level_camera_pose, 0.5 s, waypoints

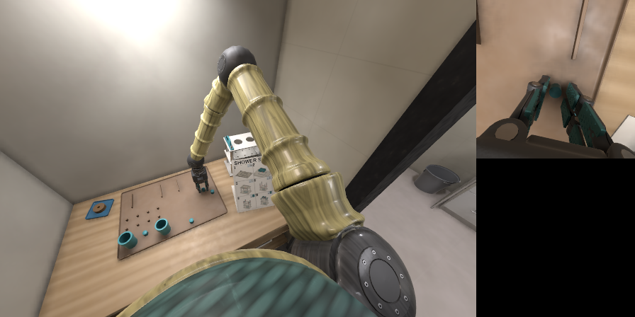R -215 787 584, 0 100 0, 95 0 31, 32. Base. Head -36 43. Camera 828, 0 68 73, 100 0 0
R446697396500600500595500531032 B500500500 E500500

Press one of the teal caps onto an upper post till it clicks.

R446700396500600500595500531033 E501500
